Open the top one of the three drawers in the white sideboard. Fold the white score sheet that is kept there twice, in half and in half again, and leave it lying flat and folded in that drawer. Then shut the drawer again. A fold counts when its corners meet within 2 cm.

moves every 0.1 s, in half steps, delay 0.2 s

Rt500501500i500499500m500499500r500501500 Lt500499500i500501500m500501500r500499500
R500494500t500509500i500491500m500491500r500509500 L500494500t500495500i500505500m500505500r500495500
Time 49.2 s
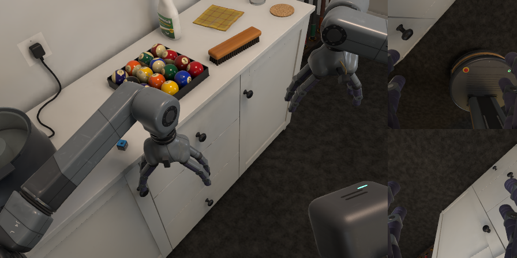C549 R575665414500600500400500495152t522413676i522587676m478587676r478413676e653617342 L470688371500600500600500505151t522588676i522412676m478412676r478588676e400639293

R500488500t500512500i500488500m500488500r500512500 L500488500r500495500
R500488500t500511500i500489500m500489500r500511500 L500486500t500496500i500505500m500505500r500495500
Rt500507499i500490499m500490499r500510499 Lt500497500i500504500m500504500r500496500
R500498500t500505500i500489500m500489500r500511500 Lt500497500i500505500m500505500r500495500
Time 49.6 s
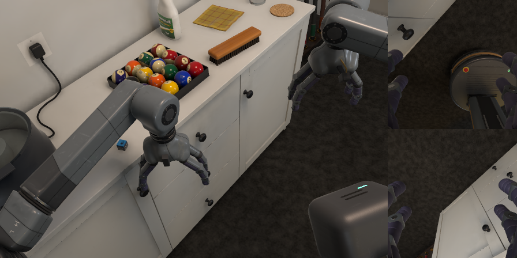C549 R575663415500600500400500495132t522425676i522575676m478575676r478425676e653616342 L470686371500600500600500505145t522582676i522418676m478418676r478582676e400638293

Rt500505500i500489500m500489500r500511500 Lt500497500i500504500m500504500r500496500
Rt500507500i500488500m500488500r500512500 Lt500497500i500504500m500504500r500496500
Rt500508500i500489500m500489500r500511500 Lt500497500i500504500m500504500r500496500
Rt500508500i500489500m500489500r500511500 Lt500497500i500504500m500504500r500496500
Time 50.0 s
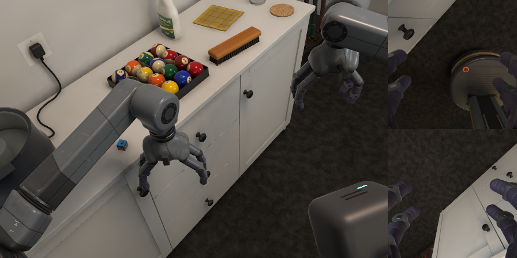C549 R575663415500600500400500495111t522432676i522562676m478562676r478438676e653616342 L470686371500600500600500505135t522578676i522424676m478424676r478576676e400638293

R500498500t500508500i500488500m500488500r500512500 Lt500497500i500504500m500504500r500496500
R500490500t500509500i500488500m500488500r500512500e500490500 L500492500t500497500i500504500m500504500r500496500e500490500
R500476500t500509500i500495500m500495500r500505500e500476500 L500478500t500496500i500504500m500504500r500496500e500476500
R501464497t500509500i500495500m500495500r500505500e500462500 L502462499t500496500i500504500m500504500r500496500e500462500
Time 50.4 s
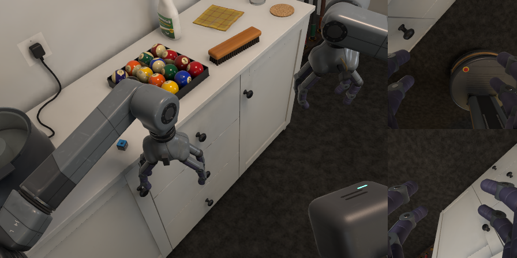C549 R575662415500600500400500495086t522443676i522547676m478547676r478453676e653615342 L470685371500600500600500505126t522574676i522429676m478429676r478571676e400637293

R501454497t500510500i500496500m500496500r500504500e500456500 L501452497t500497500i500504500m500504500r500496500e500456500
R500444500t500503499i500494499m500494499r500506499e497452499 L500444500t500497500i500504500m500504500r500496500e501454502
R500448500t500512498i500479496m500479496r500521496e497456499 L500450500t500497500i500504500m500504500r500496500e501456502
R500458500t500505500i500499500m500499500r500501500e500460500 L500458500t500496500i500504500m500504500r500496500e500460500
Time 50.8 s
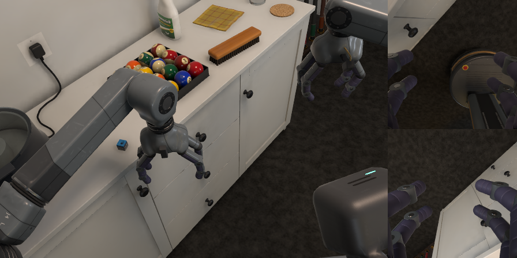C549 R575652414500600500400500495069t522454676i522542676m478542676r478458676e653606342 L470675371500600500600500505117t522569676i522433676m478433676r478566676e400628293

R500464500t500509500i500493499m500493499r500507499e501462502 L500462500t500496500i500504500m500504500r500496500e500460500
R500460500t500498501i500510502m500510502r500490502e500460500 L500460500t500496500i500505500m500505500r500495500e500458500
R500460500e500460500 L500460500t500496500i500505500m500505500r500495500e500460500
R500460500e500460500 L500460500t500497500i500505500m500505500r500495500e500460500
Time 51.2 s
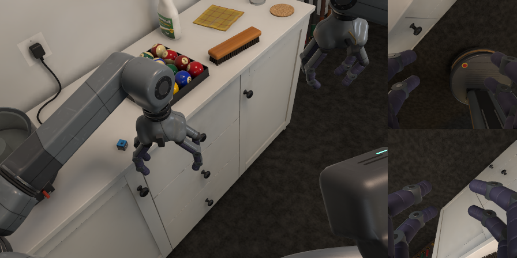C549 R575642414500600500400500495057t522460676i522537675m478537675r478463675e653597342 L470665371500600500600500505105t522564676i522439676m478439676r478561676e400619293

R500460500t500499500e500460500 L500462500t500497500i500505500m500505500r500495500e500460500
R500464500e500460500 L500464500t500496500i500505500m500505500r500495500e500462500
R500474500e503464501 L500474500t500496500i500505500m500505500r500495500e499464498
R500488500e503480501 L500488500t500496500i500505500m500505500r500495500
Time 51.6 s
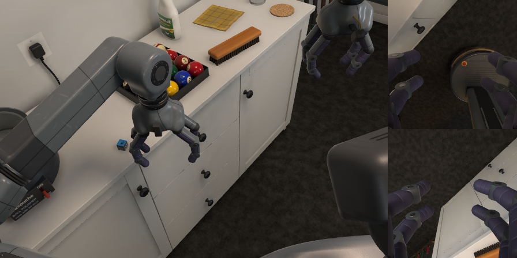C549 R575635414500600500400500495064t522458676i522541676m478541676r478459676e653589342 L470657371500600500600500505097t522560676i522444676m478444676r478556676e400611293

Lt500496500i500505500m500505500r500495500
Lt500496500i500505500m500505500r500495500
Lt500496500i500505500m500505500r500495500
Lt500496500i500505500m500505500r500495500
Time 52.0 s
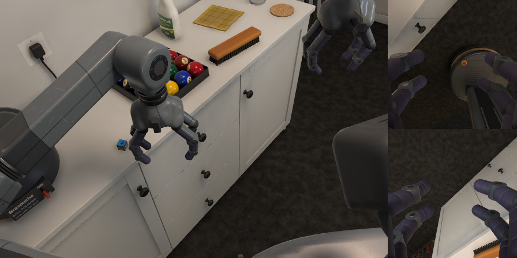C549 R575633415500600500400500495064t522458676i522541676m478541676r478459676e653586342 L470656371500600500600500505086t522555676i522450676m478450676r478550676e400608293

Lt500495500i500505500m500505500r500495500
Lt500495500i500505500m500505500r500495500
Lt500495500i500505500m500505500r500495500
R498506505500498500500 L502500499498496501500t500495500i500505500m500505500r500495500
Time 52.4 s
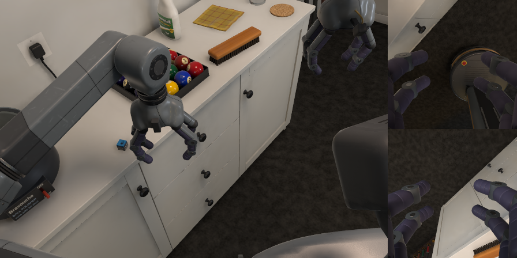C549 R575633415500600500400500495064t522458676i522541676m478541676r478459676e653586342 L470656371500600500600500505074t522549676i522456676m478456676r478544676e400608293

R484532529500488500500 L508508503491478505500t500495500i500505500m500505500r500495500
R470558554500478500500 L514518506487460509500t500495500i500505500m500505500r500495500
R460562570500470500500e447518546 L519524510483452511500t500495500i500505500m500505500r500495500
R457546577500464500500e436514547 L518524509483450511500t500495500i500505500m500505500r500495500
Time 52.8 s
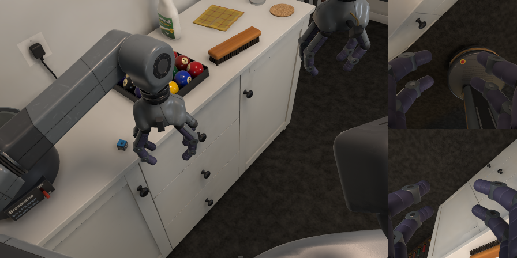C549 R571639420500600500401500486064t522458676i522541676m478541676r478459676e649588346 L472658371497600494598504521062t522543676i522462676m478462676r478538676e402605298

R452522581503458501500e424514549 L516522505483450511500t500495500i500505500m500505500r500495500
R450508585503454501500e412516548 L515522503483452511500t500494500i500505500m500505500r500495500
R449502588503452501500e401516545 L516522505484452508500t500494500i500505500m500505500r500495500
R451500587503452501500e394516539 L515522508484454508500t500494500i500505500m500505500r500495500
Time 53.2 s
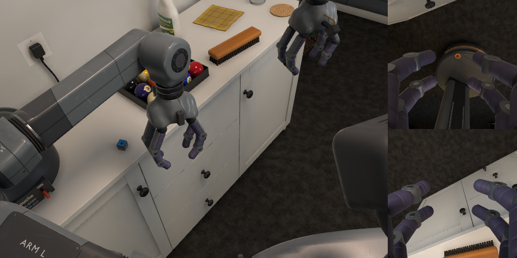C549 R561646438500600499410500457064t522458676i522541676m478541676r478459676e632592357 L475663372493598479583517554050t522537676i522467676m478467676r478533676e407600308

R457498577503458501500 L513518507486460507500t500494500i500505500m500505500r500495500
R464498564503466501500 L511514503489466508500t500494500i500505500m500505500r500495500
R470496554504472500500 L511514503490466507500t500494500i500505500m500505500r500495500
R481496533504482500500 L512516505489462508500t500494500i500505500m500505500r500495500e514498522
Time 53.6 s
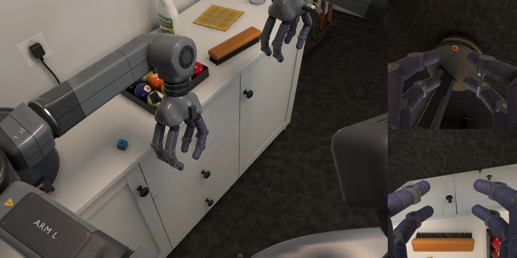C549 R551646454500600499427499431064t522458676i522541676m478541676r478459676e608596364 L478667373496594467561529574036t522529676i522473676m478473676r478527676e411599315

L513520507484456508500t500494500i500505500m500505500r500495500e515498524
L514522506482452509500t500494500i500505500m500505500r500495500e515500524
L514522509483452511500t500494500i500505500m500505500r500495500
R500498500500500500500 L509524509485452510500t500494500i500505500m500505500r500495500
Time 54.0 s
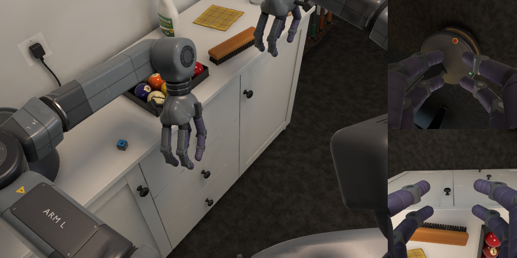C549 R549646459500600500433500426064t522458676i522541676m478541676r478459676e601598365 L481671374502590456532541585022t522521676i522479676m478479676r478521676e414599321

L507524510484450508500t500494500i500505500m500505500r500495500
R499500498 L507522510484450499500t500494500i500505500m500505500r500495500
L507522510486452490500t500494500i500506500m500506500r500494500
L505522509488452486500t500494500i500506500m500506500r500494500
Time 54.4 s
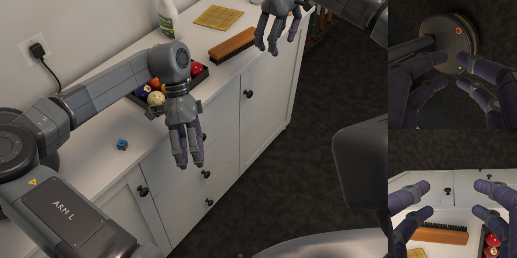C549 R549646459500600500433500426064t522458676i522541676m478541676r478459676e601598365 L484676376516584448498553585009t522513676i522485676m478485676r478515676e415602323

L503524510487452484500t500494500i500506500m500506500r500494500e471546470
L501524511487452484500i500506500m500506500r500494500
L501524511487450484500t500492496i500511495m500511495r500489495
L504522512487450484500t500491496i500514494m500513494r500487494e470546455
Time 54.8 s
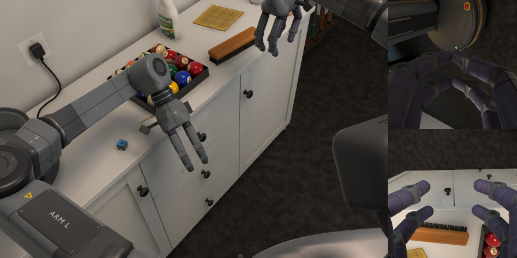C549 R549646459500600500433500426064t522458676i522541676m478541676r478459676e601598365 L485681378543575450475563574000t522507677i522490677m478491677r478509677e409611318

L503522510487452484500t500496499i500506498m500505498r500495498
L499524512487452484500t500497499i500506498m500505498r500495498
L500526513488450486500t500497498i500505498m500504498r500496498
L500526513486450487500t500498498i500504498m500503498r500497498
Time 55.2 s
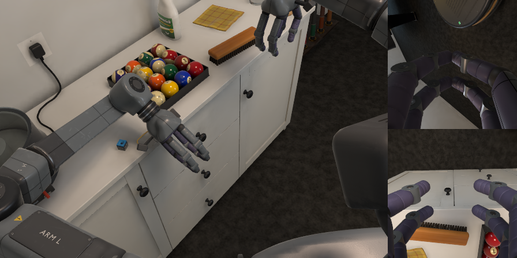C549 R549646458500600500433500426064t522458676i522541676m478541676r478459676e601597365 L487685382567564464459573554000t522507677i522491677m478492676r478508676e404619309

L501526511487450484500t500497498i500505497m500504498r500496498
L499526512487450484500m500505498r500495498
L498526514487450484500i500505498
L498524514487452484500
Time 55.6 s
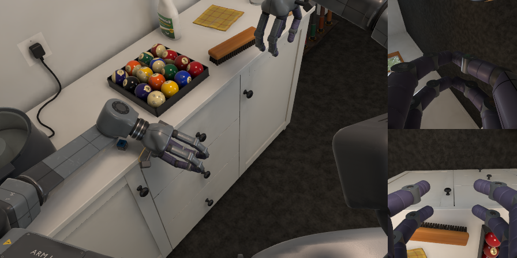C549 R549646459500600500433500426064t522458676i522541676m478541676r478459676e601598365 L487691385583554487451583529000t522507676i522492676m478492676r478508676e400624297

L493532513488450481500
L489532517494450476500
R496502502 L496504502500500500500m500504498r500496498
R499502503
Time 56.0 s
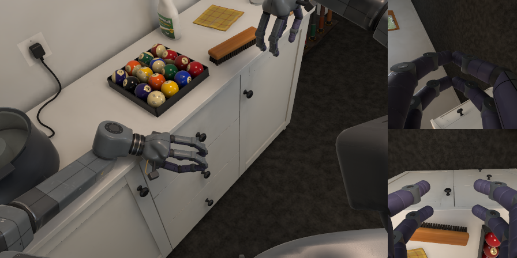C549 R550646458500600500433500426064t522458676i522541676m478541676r478459676e601597365 L488692389587549506451586514000t522507676i522491676m478492676r478508676e398626290

Lt500497498
hold
R498500501 Li500504498
L502500499499498498500t500497499
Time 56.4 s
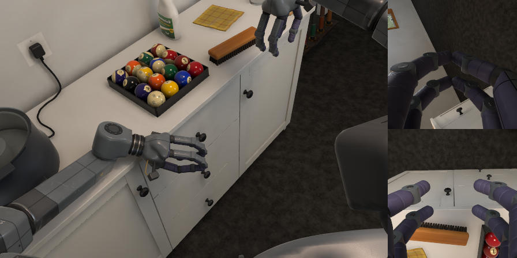C549 R549646458500600500433500426064t522458676i522541676m478541676r478459676e601598365 L488693388587550505450586513000t522507675i522492676m478492676r478508676e398626289

L524482481502486495500
L545466461505474488500t500498499
L544468463508464485500
L530484480507460483500
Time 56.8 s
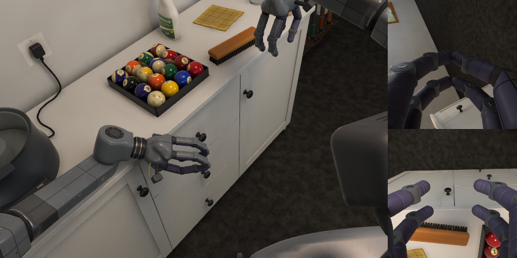C549 R549646459500600500433500426064t522458676i522541676m478541676r478459676e601598365 L492690385587546515452587509000t522507676i522492676m478492676r478508676e397627280

L514504497509460482500m500503498
R499504503 L500514509509460482500r500497498
L494518510506464486500e502498465
L491518509505470488500e502498478
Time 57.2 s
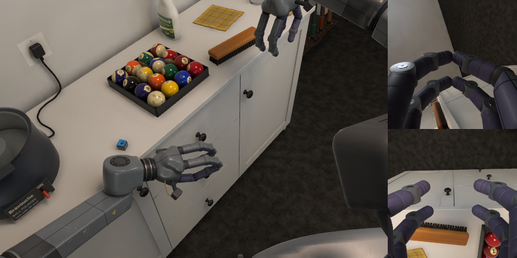C549 R549646459500600500433500426064t522458676i522541676m478541676r478459676e601598365 L496689385584533543462593502000t522508675i522492676m478492675r478508675e397628266

L492520511506472490500r500497499e503508480
L492518511505476493500
L495514507503482494500
L495510507503484494500
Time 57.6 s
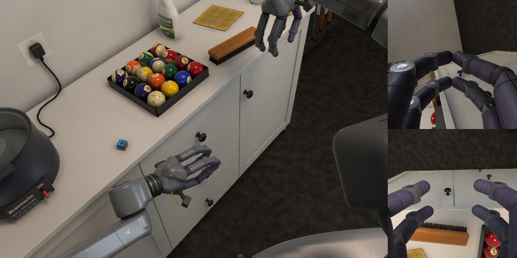C549 R549646458500600500433500426064t522458676i522541676m478541676r478459676e601598365 L494692387576525560470595498000t522508675i522492676m478492675r478508675e398629262

L495510507503486496500
L497508508503486496500
L497510508503486496500
L497510506502486495500
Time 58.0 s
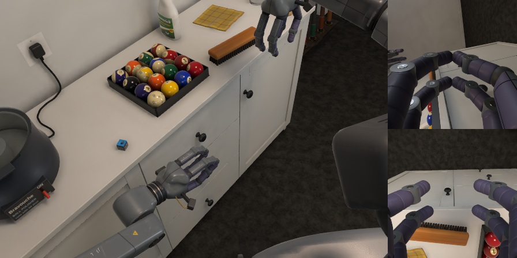C549 R549646458500600500433500426064t522458676i522541676m478541676r478459676e601598365 L493695389570521569474597497000t522508675i522492676m478492675r478508675e399633260

L495514507502484495500
L495512507502484495500
L495512507502484495500i500503499
L494514510502484495500
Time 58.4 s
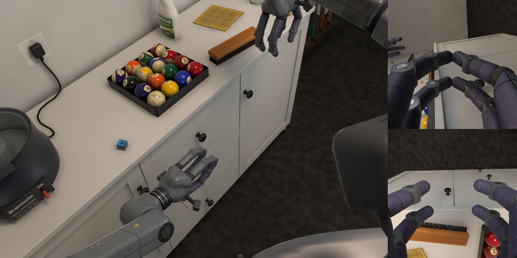C549 R549646458500600500433500426064t522458676i522541676m478541676r478459676e601598365 L492697391563516576479598497000t522508675i522492676m478492675r478508675e398633262

L489522517503478492500
L480534531505470488500
L474546541505464488500e505478631
L472552546505464488500e516498634
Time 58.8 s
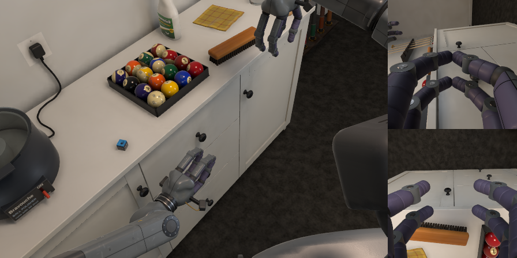C549 R549646458500600500433500426064t522458676i522541676m478541676r478459676e601598365 L489701396550510586486599497000t522508675i522491676m478492675r478508675e397629276

L473554548505466488500e527518626
L469552552506464486500e535526619
L470550550506464486500
L483532532504476491500
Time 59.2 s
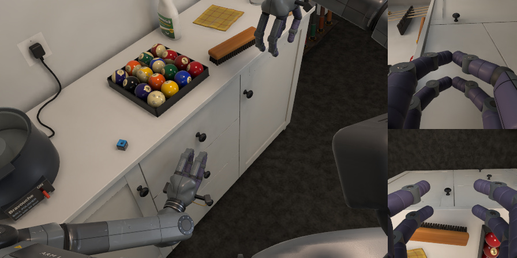C549 R549646458500600500433500426064t522458676i522541676m478541676r478459676e602597365 L481713407527502596496600499000t522508675i522491676m478492675r478508675e402631303

L495512512
hold
Lt500498499
L502500504
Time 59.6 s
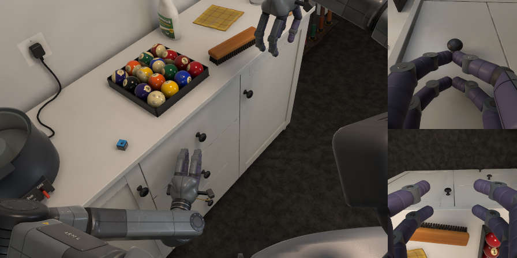C549 R549646458500600500433500426064t522458676i522541676m478541676r478459676e602597365 L479717411516500599500600500000t522508675i522491676m478492675r478508675e406635312

L506502520e503506505
L509504534e506516508
L510506540e507518510
L511506542e511522512
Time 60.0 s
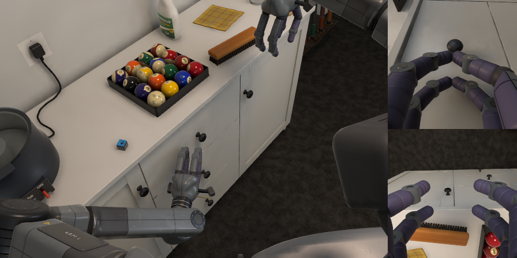C549 R549646458500600500433500426064t522458676i522541676m478541676r478459676e602598365 L480717415516500599500600500000t522508675i522492676m478492675r478508675e407637313

L516504539
L519500535m500503499
L520498539
L522498538
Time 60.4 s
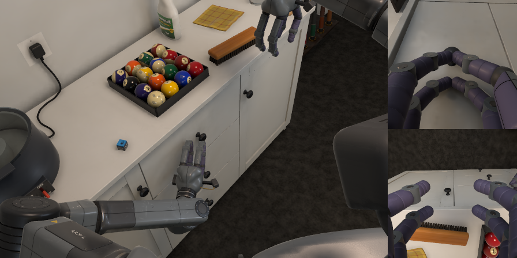C549 R549646458500600500433500426064t522458676i522541676m478541676r478459676e602597365 L484719422517500599500600500000t522508675i522492676m478492675r478507675e410640317

L511498526
L498498514r500498499
Lm500502500
hold
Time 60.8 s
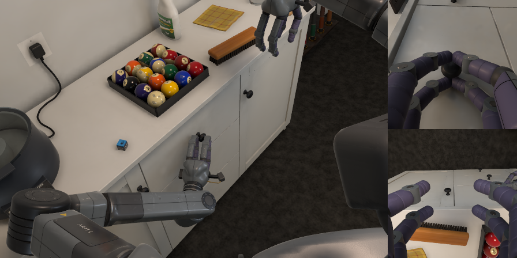C549 R549646458500600500433500426064t522458676i522541676m478541676r478459676e601598365 L487719426516500599500600500000t522508675i522492676m478492674r478507674e412641320

L497498508r500499500
L504498500
L514498493m500501500
L521500484
L531498477m500502499r500498499
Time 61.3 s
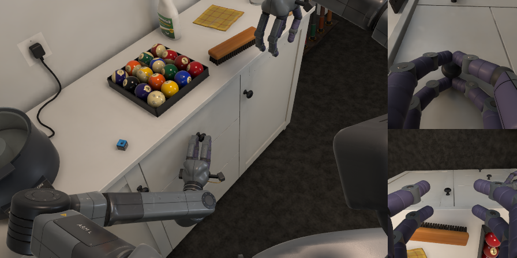C549 R549646459500600500433500426064t522458676i522541676m478541676r478459676e601598365 L487719426516500599500600500000t522508675i522492676m478492675r478508675e412642320

L547498464
L563498456m500504499r500496499e512510514
L581498444m500505498e518512522
L592498434m500506498r500495499
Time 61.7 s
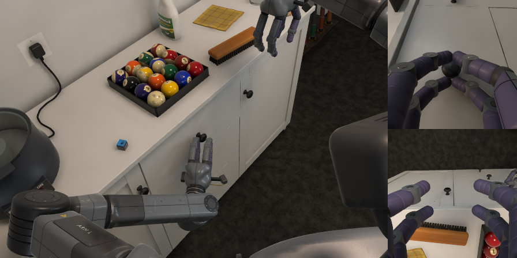C549 R548646458500600500433500426064t522458676i522541676m478541676r478459676e602597365 L490719422514499599500600501000t522508675i522492676m478490676r478509675e413643321

L597498431
L599498430m500507498
L601498429r500495498e535534529
L599498430e539534532
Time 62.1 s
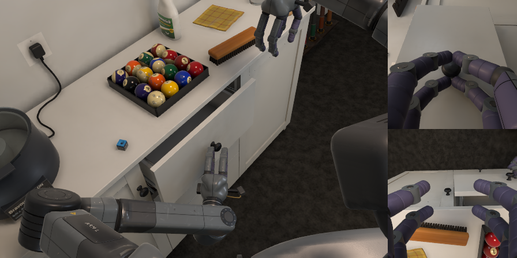C549 R549646458500600500433500426064t522458676i522541676m478541676r478459676e602597365 L504719408513500599500600500000t522508675i522492676m478490676r478508675e417648325

R503500501 L598498428e543536530
L599498430m500508498e549542529
L601498429r500494499e552546527
L599498430e556548525
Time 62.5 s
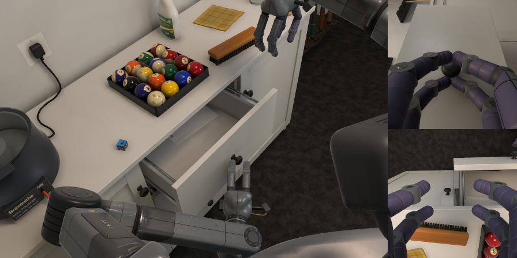C549 R549646458500600500433500426064t522458676i522541676m478541676r478459676e601597365 L521719394513500599500600500000t522508675i522492676m478490676r478508675e426657330

L598498433e557546522
L594496437r500494498e552554504
L584496445e541556488
L573496455
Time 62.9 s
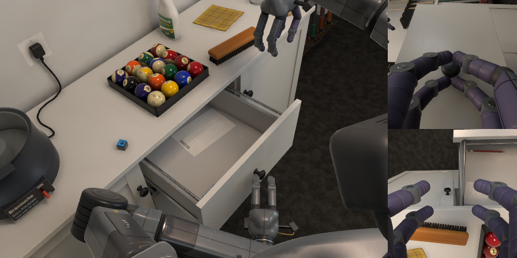C549 R549646458500600500433500426064t522458676i522541676m478541676r478459676e601598365 L537719379513500599500600500000t522508675i522492676m478489677r478507676e437669333

L560496469
L550496479e520524494
L536496490e507516492
hold
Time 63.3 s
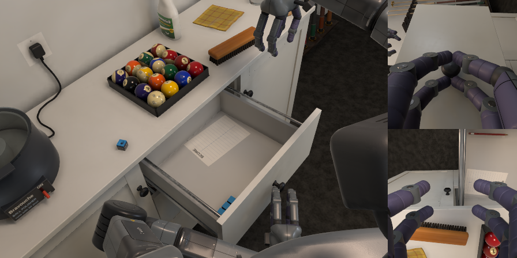C549 R549646458500600500433500426064t522458676i522541676m478541676r478459676e601598365 L548719369513500599500600500000t522508675i522492676m478490676r478507676e443677330

hold
hold
R475520477500502500500
R445538454500504500500
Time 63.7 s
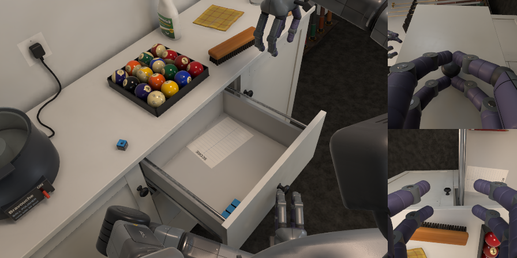C549 R549646458500600500433500426064t522458676i522541676m478541676r478459676e601598365 L549719368513500599500600500000t522508675i522492676m478490676r478507676e443678329

R433546445500506500500
R436546446498506501500e511502499
R440556450498506501500
R445564454498506501500
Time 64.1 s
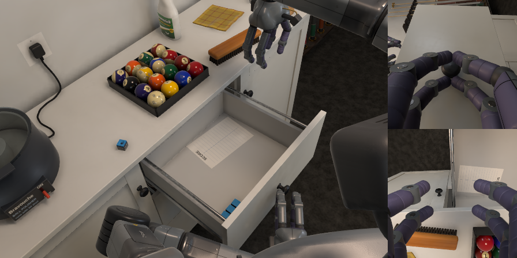C549 R537654449501600501431501428064t522458676i522541676m478541676r478459676e605599365 L549719368513500599500600500000t522508675i522492676m478490676r478507676e443678329

R450576461
R458582468499504503500e497524506
R466588475e494524505
R474590480501502502500
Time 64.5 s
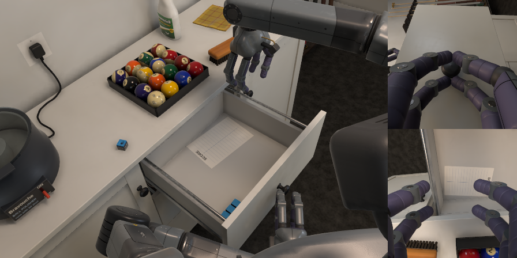C549 R524668439501600500428500431064t522458676i522541676m478541676r478459676e605603366 L549719368514500599500600500000t522508675i522492676m478490676r478507676e443678329

R477594483500502500500
R479596486500504500500
R480598488e485542506
R483598489501502502500e482536505
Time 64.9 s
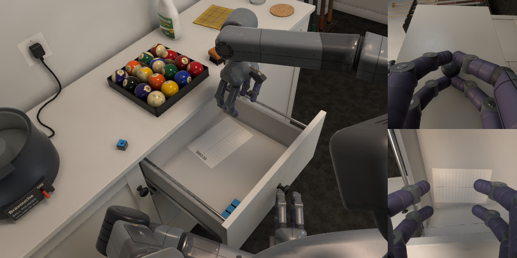C549 R518688434501600500426501432064t522458676i522541676m478541676r478459676e602612368 L549719368513500599500600500000t522508675i522492676m478490676r478507676e443678329

R483596489501502502500e483538502
R484588490e479540502
R493554495501502502500
R498518496
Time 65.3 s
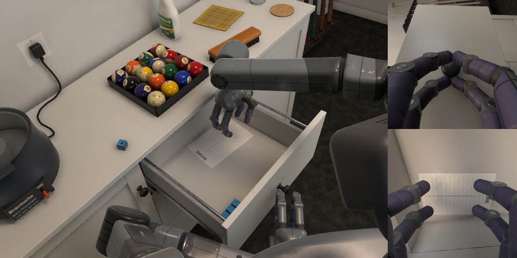C549 R513710432501600500425500434064t522458676i522541676m478541676r478459676e597620368 L549719368513500599500600500000t522508675i522492676m478490676r478507676e443678329

hold
hold
hold
hold
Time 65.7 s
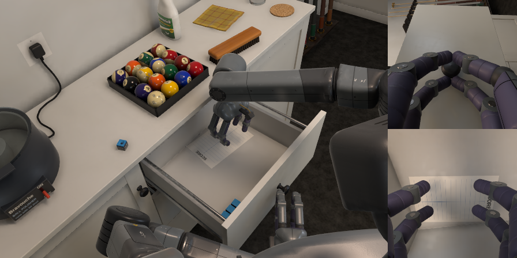C549 R513714431500600500425500434064t522458676i522541676m478541676r478459676e597621368 L549719368513500599500600500000t522508675i522492676m478490676r478507676e443678329

R504500503
R505500502
hold
hold
hold
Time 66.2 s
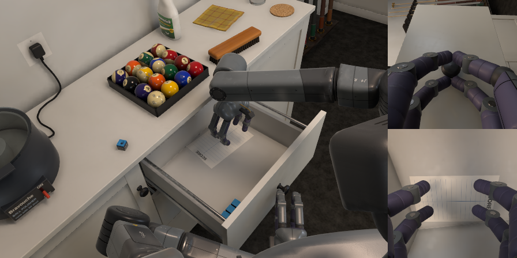C549 R513714431500600500425500434064t522458676i522541676m478541676r478459676e598621368 L549719368513500599500600500000t522508675i522492676m478490676r478507676e443679329

R496536505
R491570509
R489580508498502501500
R491566509500502500500e461534495
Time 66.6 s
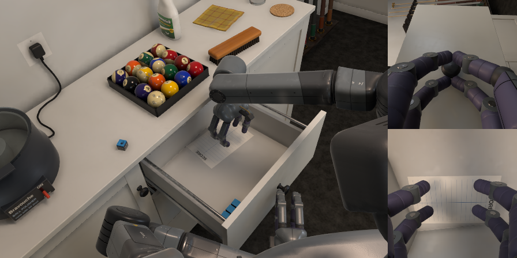C549 R512721432500600500425500434064t522458676i522541676m478541676r478459676e594626368 L549719368513500599500600500000t522508675i522492676m478490676r478507676e443679329

R491552509
R491540509
R497534506
R500524504
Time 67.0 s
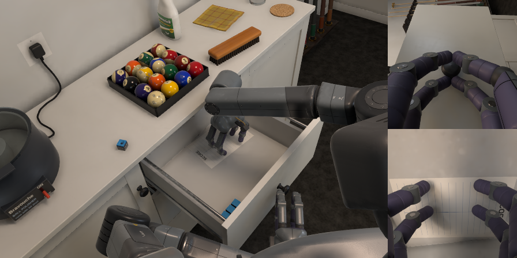C549 R509733434501600499424500435064t522458676i522541676m478541676r478459676e587633366 L549719368514500599500600500000t522508675i522492676m478490676r478507676e443678329

R503514501
R503514501
hold
hold
